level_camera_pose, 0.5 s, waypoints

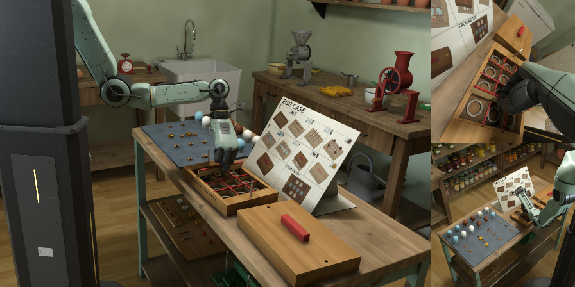R 51 604 1318, -13 98 16, 32 20 -93, 0, tips 20 48 148, 22 65 150, 8 54 76, -14 52 68. Base. Camera 674, 1 37 93, 100 -4 0
R513651580487598516532520407000t500500500i500500500m500500500r500500500 B500500500

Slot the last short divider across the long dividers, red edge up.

R511652581499600497533498406000t502512496i502488496m500499500r500499500
